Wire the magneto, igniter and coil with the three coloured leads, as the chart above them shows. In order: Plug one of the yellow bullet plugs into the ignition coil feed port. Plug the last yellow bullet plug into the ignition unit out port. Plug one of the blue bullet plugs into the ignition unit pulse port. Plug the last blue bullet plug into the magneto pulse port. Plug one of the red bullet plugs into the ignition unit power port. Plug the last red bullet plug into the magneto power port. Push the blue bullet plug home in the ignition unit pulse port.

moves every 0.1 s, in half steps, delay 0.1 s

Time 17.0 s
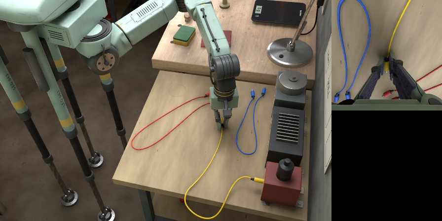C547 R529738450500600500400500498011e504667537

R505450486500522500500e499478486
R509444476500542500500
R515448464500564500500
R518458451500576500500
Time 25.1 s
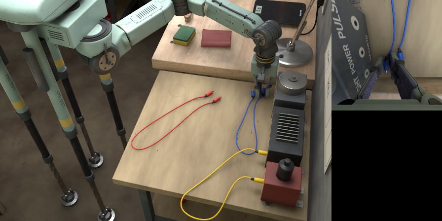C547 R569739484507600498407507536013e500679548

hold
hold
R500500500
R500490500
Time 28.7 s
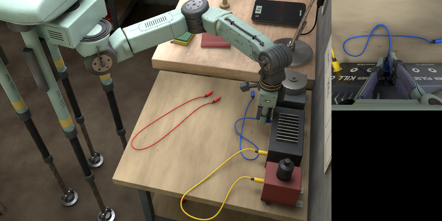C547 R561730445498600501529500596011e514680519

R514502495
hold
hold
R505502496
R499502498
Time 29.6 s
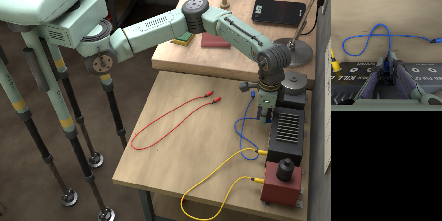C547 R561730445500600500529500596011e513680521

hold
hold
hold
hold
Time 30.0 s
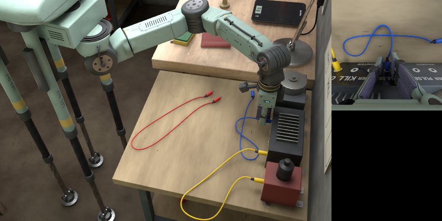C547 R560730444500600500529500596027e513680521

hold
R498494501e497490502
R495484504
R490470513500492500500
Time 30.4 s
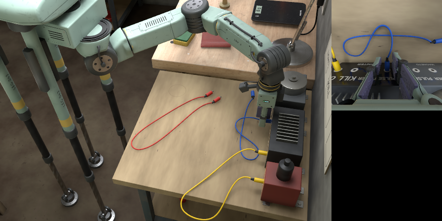C547 R560729445500600500529499596028e513678521

R479458526500476500500
R477460543500454500500
R478474557500430500500e473474553
R485490566498416501500e471478557
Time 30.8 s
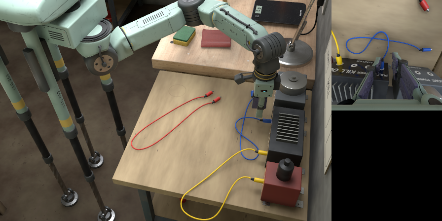C547 R556721452501600500504500600028e509673530

R496496571498412501500e468482557
R506502571500414500500e472488546
R512506569501414502500e475492539
R516512568500412500500e475492537
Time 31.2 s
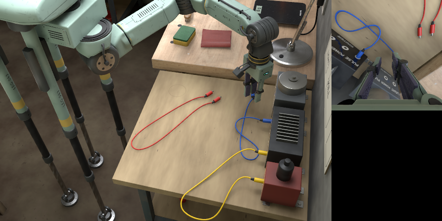C547 R556721467501600500442500582028e503670541

R517520565500412500500e477496533
R514530555500416500500e481498527
R508536534500430500500
R505530516500448500500
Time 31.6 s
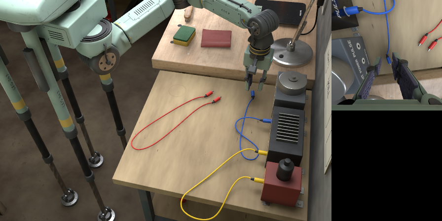C547 R560726479500600500405500532028e499670547

R503518508500470500500
R501508502500488500500
hold
hold
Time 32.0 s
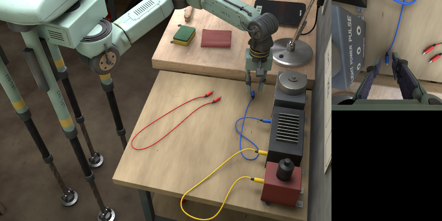C547 R560730481500600500401500512028e499671547

hold
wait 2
R500518500
R498536501500498500500
R498544501
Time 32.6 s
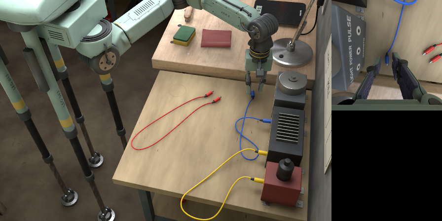C547 R560732481500600500401500512028e499673548

R500538500e501514504
R500526500e501508502
R500514500e500502500
R500506500
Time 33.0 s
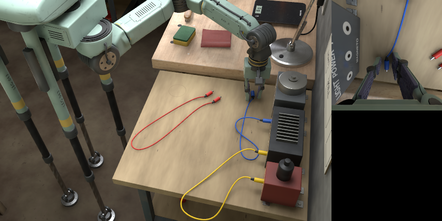C547 R560739481500600500401500512028e500675548

hold
hold
R501500502500500500472
hold
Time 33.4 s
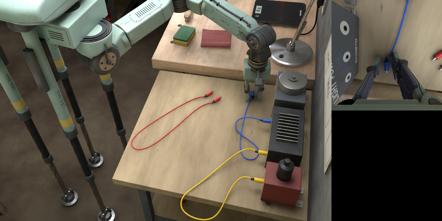C547 R560740481500600500401500512026e500675548

R500500500
hold
hold
hold
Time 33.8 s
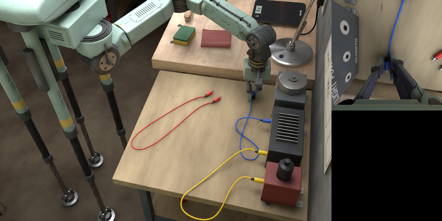C547 R560740481500600500401500512012e500675548

hold
hold
R500498500
R500492500
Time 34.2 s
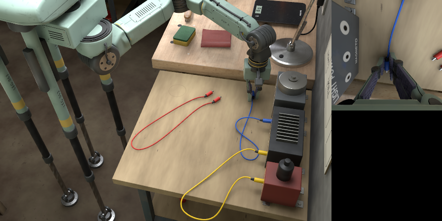C547 R560740481500600500401500512011e500675548

R500484500500504500500
R499470498500516500500
R499458496500534500500
R497452490500560500500
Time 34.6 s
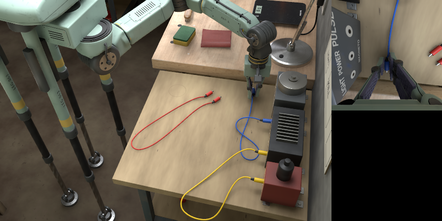C547 R560734481500600500403500525011e499673548

R495456484500578500500e506488488
R493464475501586502500e508490484
R490472467501588502500e513498480
R489486458500588500500e515508481
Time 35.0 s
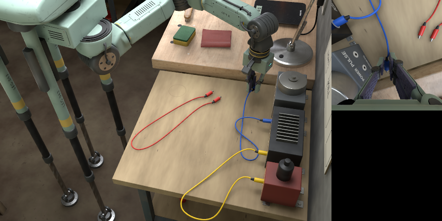C547 R558725475500600500436500576011e501672545

R489496456500588500500e517512479
R500512460500586500500e520520477
R511522469500584500500e520524477
R519524478500578500500e517522479
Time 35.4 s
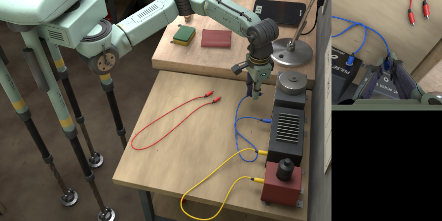C547 R558727467500600500495500600011e505676539

R519520488500566500500
R512512493499542498500
R506506498499520498500
R503502500500508500500
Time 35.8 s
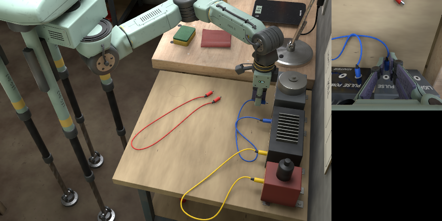C547 R561730465500600500529500596011e507679537

hold
hold
hold
hold
R509500496
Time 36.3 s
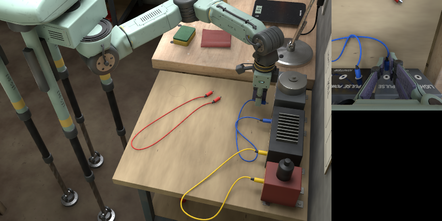C547 R561730465500600500529500596011e507679537

R518500494
R518500494
R515500496
R515500496
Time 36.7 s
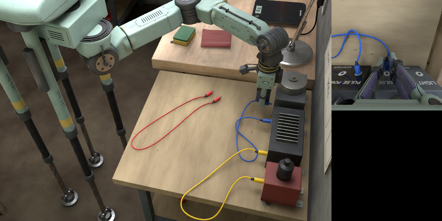C547 R564730464500600500529500596011e509680534

R518500497
R521500494
R522500493
R518500494
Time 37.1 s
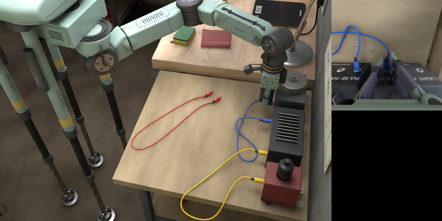C547 R567730463498600501529500596011e510680531

hold
hold
R504500499
R497500500e492494513
R497500500e494492509
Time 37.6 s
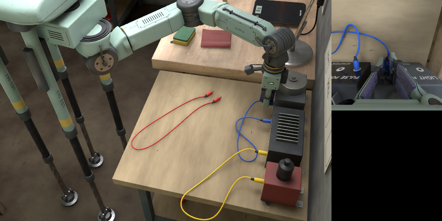C547 R567730463499600501529500596011e509680532

hold
hold
hold
R497500500500502500517
hold
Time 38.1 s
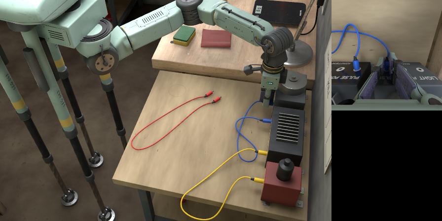C547 R567730463500600500529500596011e509679532

R497500500500500500500
hold
R501500502
hold
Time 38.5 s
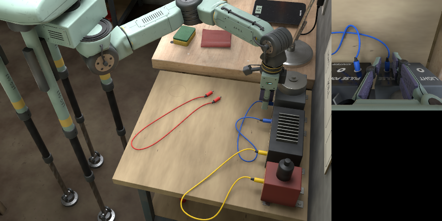C547 R566730463500600500530500596028e509679532

R498492501
R494478502
R476464508500494500500
R449454516500484500500
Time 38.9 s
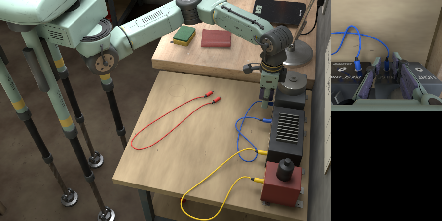C547 R565727464500600500529500596028e508677534

R427462523500468500500e464472552
R418480527500452500500e460474556
R410494531498442501500e455480559
R409502529500440503500e452482559
